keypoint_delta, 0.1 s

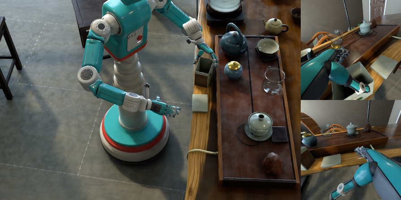R 12 1410 1119, 53 54 65, 78 0 -63, 63, tips 10 -21 73, 14 83 73, 3 84 74, -8 83 72, -20 80 58. L 165 1392 1299, -15 76 -63, -94 9 33, 63, tips 10 13 79, 14 -74 79, 3 -75 80, -9 -75 78, -19 -73 64. Camera 1507, -3 78 63, 100 4 0

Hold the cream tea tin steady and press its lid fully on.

R500500500500500499500500500t500500500r500500501l500499501 L485487445511511509514514519i500500500m500500500l500500500
